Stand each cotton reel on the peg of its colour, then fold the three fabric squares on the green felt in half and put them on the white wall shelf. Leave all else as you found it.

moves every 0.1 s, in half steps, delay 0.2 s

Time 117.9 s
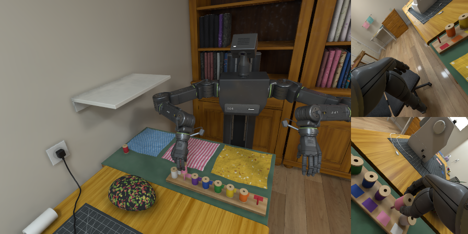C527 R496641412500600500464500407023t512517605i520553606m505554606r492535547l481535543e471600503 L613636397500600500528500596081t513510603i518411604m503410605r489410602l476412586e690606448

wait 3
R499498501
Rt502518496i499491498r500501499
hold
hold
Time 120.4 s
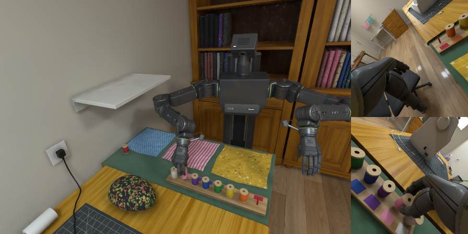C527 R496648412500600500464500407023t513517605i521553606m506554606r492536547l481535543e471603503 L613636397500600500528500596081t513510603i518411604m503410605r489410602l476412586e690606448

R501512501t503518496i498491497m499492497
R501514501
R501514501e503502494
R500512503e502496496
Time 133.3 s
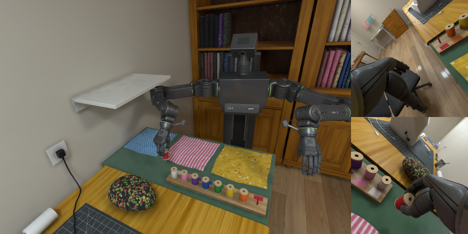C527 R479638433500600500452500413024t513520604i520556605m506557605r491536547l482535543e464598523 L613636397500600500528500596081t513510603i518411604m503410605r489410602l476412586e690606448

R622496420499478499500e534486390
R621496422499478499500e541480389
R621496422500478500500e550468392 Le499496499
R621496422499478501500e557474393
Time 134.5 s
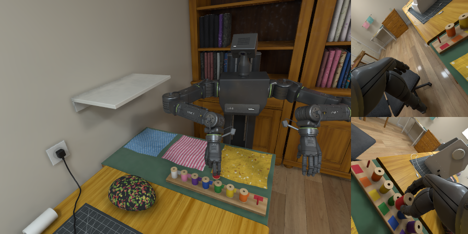C527 R532637398500600500482501402024t513520604i520556605m506557605r491536547l482535543e488593480 L613636397500600500528500596081t513510603i518411604m503410605r489410602l476412586e690605448

R597496438499486499500e597500440
R587498444e593500450
R579498450t502515497m499493498r500501500
R568498453
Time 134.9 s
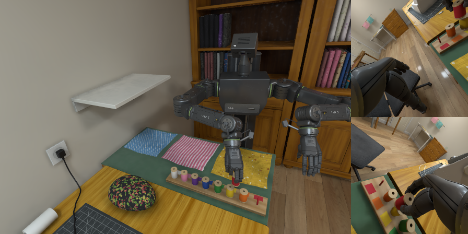C527 R548637387500600500491500400024t513520604i520556605m506557605r491536547l482535543e502593469 L614636397500600500528500596081t513510603i518411604m503410605r489410602l476412586e690605448

R558502460
R547510468
R536520477
R523524487
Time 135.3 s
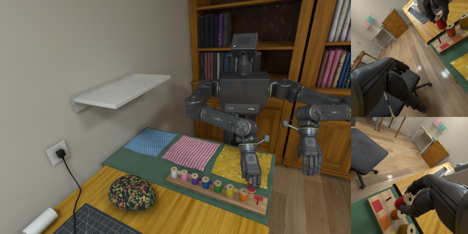C527 R560637379501600500494501400024t514520605i520556605m505556605r492536547l482535543e515594463 L614636397500600500528500596081t513510603i518411604m503410605r489410602l476412586e690605448

R513524493t500515496i499492498
R504518499
hold
hold
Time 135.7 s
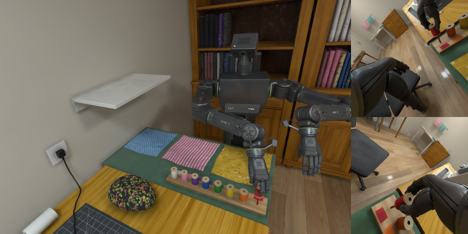C527 R565640375501600500494500400024t514520605i520556605m505556605r492536547l482535543e522596461 L614636397500600500528500596081t513510603i518411604m503410605r489410602l476412586e690605448

hold
hold
hold
hold
R496498504t499514496
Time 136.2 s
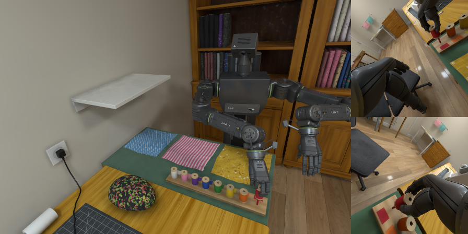C527 R565642375501600500494500400024t514520605i520556605m505557605r492536547l482535543e522597461 L614636397500600500528500596081t513510603i518411604m503410605r489410602l476412586e690605448

hold
R496498504
hold
hold
hold
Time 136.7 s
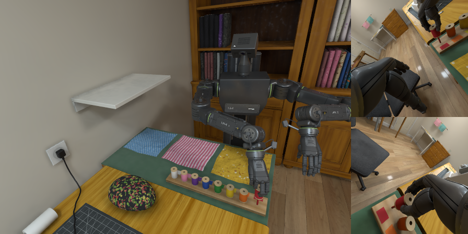C527 R565642375501600500494500400024t512520604i520556605m505557605r492536547l482535543e522597461 L614636397500600500528500596081t513510603i518411604m503410605r489410602l476412586e690605448

R498500504
R498502504
R498504504
R500508503
R500510503
R499512501
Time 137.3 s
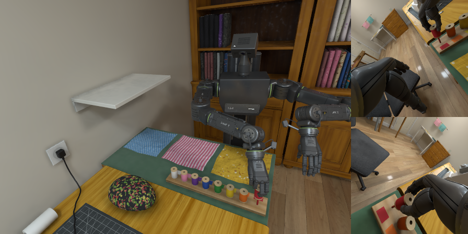C527 R565642376501600500494500400024t512520604i520556605m505557605r492536547l482535543e522597461 L614636397500600500528500596081t513510603i518411604m503410605r489410602l476412586e690605448

R499512501
R497514503
R498514504
R498514504
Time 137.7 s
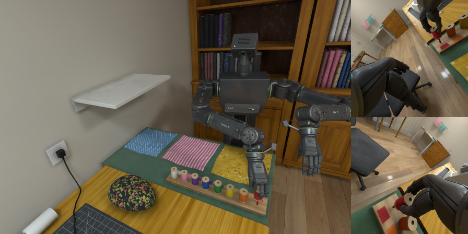C527 R565644375501600500494500400024t512520604i520556605m505557605r492536547l482535543e522598461 L614636397500600500528500596081t513510603i518411604m503410605r489410602l476412586e690605448

R500514503
R500514503
R500514503
R500512503
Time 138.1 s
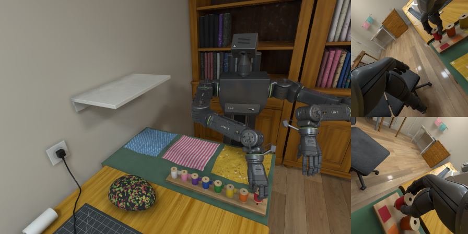C527 R565647375501600500494500400024t512520604i520556605m505557605r492536547l482535543e522600461 L614636397500600500528500596081t513510603i518411604m503410605r489410602l476412586e690605448

R499512501
R499512501
R497514503
R498514504
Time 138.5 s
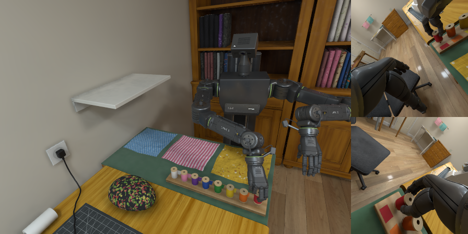C527 R565649375501600500494500400024t512520604i520556605m505557605r492536547l482535543e522601461 L614636397500600500528500596081t513510603i518411604m503410605r489410602l476412586e690605448

R498514504
R498514504
R500512503
R500508503
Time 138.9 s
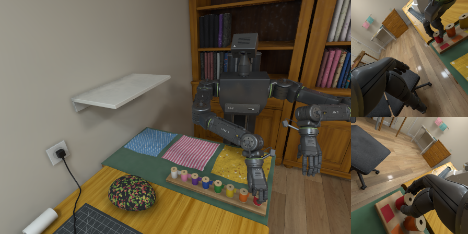C527 R565651375501600500494500400024t512520604i520556605m505557605r492536547l482535543e522602461 L614636397500600500528500596081t513510603i518411604m503410605r489410602l476412586e690605448

R500506503
hold
hold
Rt501511497i499494498m501494498
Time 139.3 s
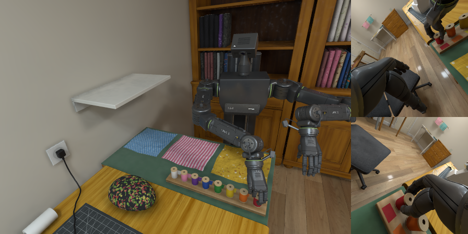C527 R565653376501600500494500400024t512520604i520556605m505557605r492536547l482535543e522603461 L614636397500600500528500596081t513510603i518411604m503410605r489410602l476412586e690605448

Rt500504499i500498499m500498499
Rt500499500i500501500m500501500
Rt500499500i500502500m499502500
Rt500499500i500502500m500502500
Rt500498500i500503500m500503500
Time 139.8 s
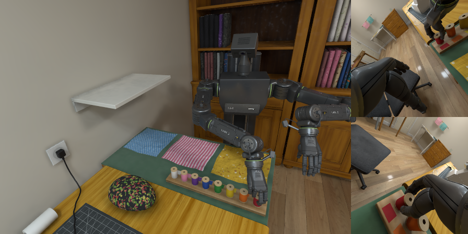C527 R565653376501600500494500400026t512518604i520556605m505557605r492536547l482535543e522603461 L614636397500600500528500596081t513510603i518411604m503410605r489410602l476412586e690605448

Rt500495500i500507500m500506500r500499501l500500501
Rt500490500i500512500m500511500l501498502
Rt501490500i500512500m500512500r500498505l500499504
Rr500499503l500499503
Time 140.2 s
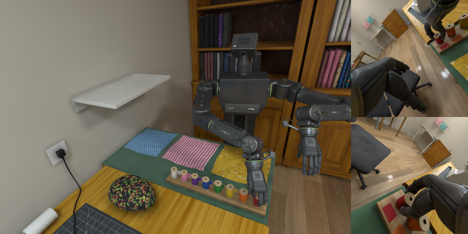C527 R565653376501600500494500400032t512516604i520560605m505561605r492536547l482535543e522603461 L614636397500600500528500596081t513510603i518411604m503410605r489410602l476412586e690605448

Rr500499503
Rr500499504l500500503
hold
Rr500500503
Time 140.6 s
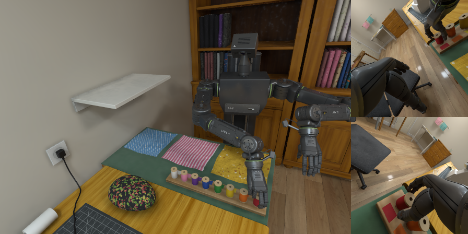C527 R565653376501600500494500400053t513506604i520572605m505572605r492534551l482533546e522603461 L614636397500600500528500596081t513510603i518411604m503410605r489410602l476412586e690605448

hold
Rr500500501l501500501
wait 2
R499494501 L500494503
R499482501e504486499 L500482503e499486499
R499462501e503470500 L499464501e497472497
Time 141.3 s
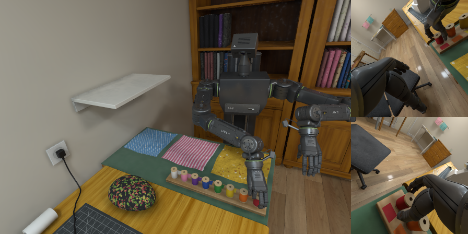C527 R565653376501600500494500400054t513506604i520572605m505573605r492533555l482533550e522603461 L614636397500600500528500596081t513510603i518411604m503410605r489410602l476412586e690605448

R498446504e501456499 L499446501e497458497
R498442504e501450499 L497442503e494452497
R498440504e503448500 L498440504e497448497
R497444503e504448499 L498446504e499448499
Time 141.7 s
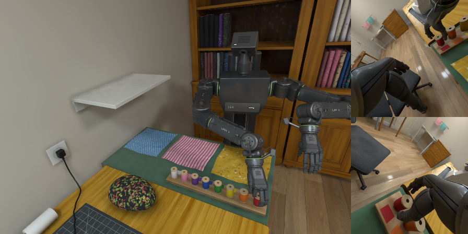C527 R565649375501600500494500400054t513506604i520572605m505573605r492533555l482533550e522600461 L614632397500600500528500596081t513510603i518411604m503410605r489410602l476412586e690602447

R499446501e504448499 L500446503e497448500
R500444503e504446499 L500444503e497446500
R500446503e504446499 L499446501e497442500
R498458504e504454499 L499458501e500450500
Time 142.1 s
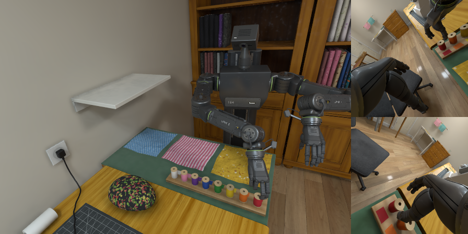C527 R565640375501600500494500400054t513506604i520572605m505573605r492533555l482533550e522591461 L614623397500600500528500596081t513510603i518411604m503410605r489410602l476412586e690594447

R498474504
hold
hold
hold
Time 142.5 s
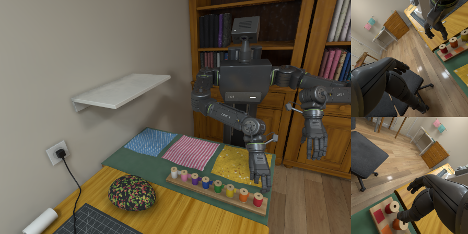C527 R565634376501600500494500400054t513506604i520572605m505573605r492533555l482533550e522584461 L614616397500600500528500596081t513510603i518411604m503410605r489410602l476412586e690586448

hold
L498496504 B496505494
B489516483
B481529470
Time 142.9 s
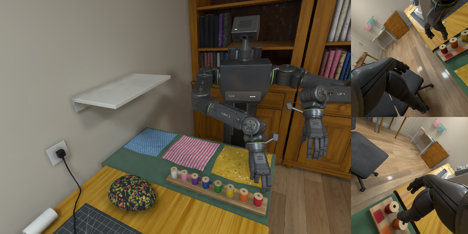C527 R565633376501600500494500400054t513506604i520572605m505573605r492533555l482533550e522583461 L614616397500600500528500596081t513510603i518411604m503410605r489410602l476412586e690585448

R507494505499500501500 B474540459
B469548451
B466552446
B466552446
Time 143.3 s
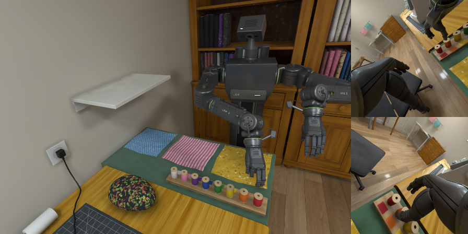C527 R564633384501600500484500401054t513506604i520572605m505573605r492533555l482533550e528583471 L615616401500600500536500593081t513510603i518411604m503410605r489410602l476412586e695585445

B468549449
B473543456
B479533465
B486521478
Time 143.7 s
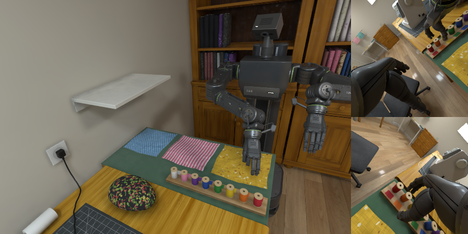C527 R566633397500600499470500405054t513506604i520572605m505573605r492533555l482533550e543583488 L619616406500600500550500587081t513510603i518411604m503410605r489410602l476412586e703585437

hold
hold
hold
hold
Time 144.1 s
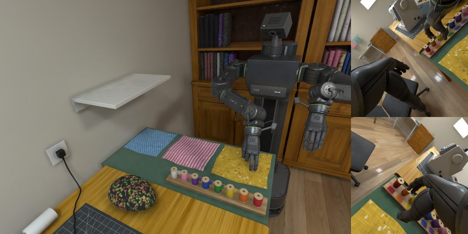C527 R567633401500600499465500406054t513506604i520572605m505573605r492533555l482533550e551583496 L620616407500600500555500584081t513510603i518411604m503410605r489410602l476412586e707585433

hold
hold
hold
hold
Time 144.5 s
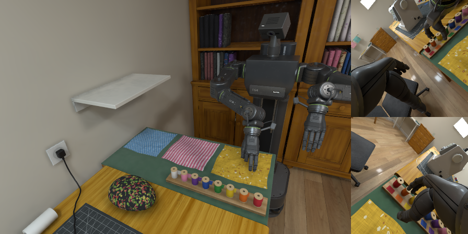C527 R567633401500600499465500406054t513506604i520572605m505573605r492533555l482533550e551583495 L620616407500600500554500584081t513510603i518411604m503410605r489410602l476412586e707585433

hold
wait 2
Ri500501500
Rt500498501i500504501m500501500r500500501
Rt500493501i499509501m500506501r500498511l501498506
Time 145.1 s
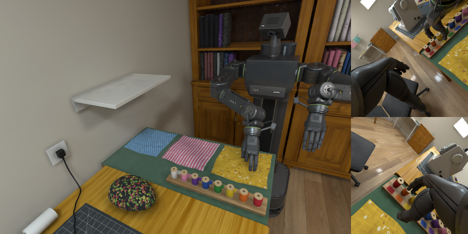C527 R566633401500600499465500406054t513506604i520572605m505573605r492533555l482533550e551583495 L619616407500600500554500584081t513510603i518411604m503410605r489410602l476412586e707585433

Rt500488500i498512500m499512501r498512536l500501524
Rt500487498i498510499m499514500r497539545l497522539
Ri499508498m499511499r497556533l493551531
Rt500495499r499546512l494552512
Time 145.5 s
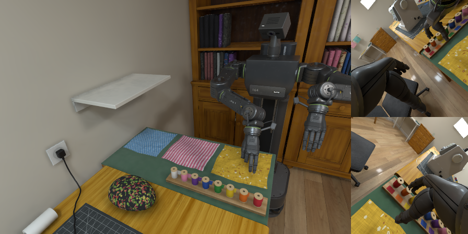C527 R566633401500600499465500406073t513497605i519583606m504581606r491535580l483531565e551583495 L619616407500600500554500584081t513510603i518411604m503410605r489410602l476412586e707585433

Rr501520500l497532498
Rt500499500r501508499l500511496
Rl500504498
Rl500503498
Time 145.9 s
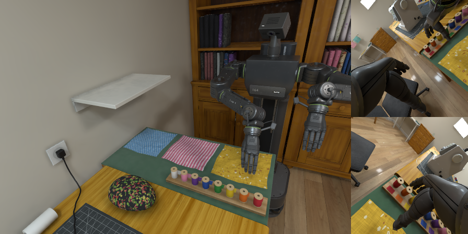C527 R566633401500600499465500406080t513490603i518589604m504589605r490587603l477585587e551583495 L619616407500600500554500584081t513510603i518411604m503410605r489410602l476412586e707585433

Ri500499501m500499500l500501500 Lm500501500r500501500
R498500510t500506501i499491501m500494500r500494500l500495502 L494502505t500494501i500506501m500506500r500506500l500504502
R495504518t500510501m500489500r500489500l500496502 L490510509t500490501i500510501m500511500r500511500l500508504
R490510534500502500500t500508501i500494500m500495500l500499501 L478520517t500486503i500507502m500505500r500506500l500505503e482498492
R485516549500504500500t500505500i500497500m500495500r500497499l500499501 L466532525t500498500i500501500r500501500l500498499e474492489
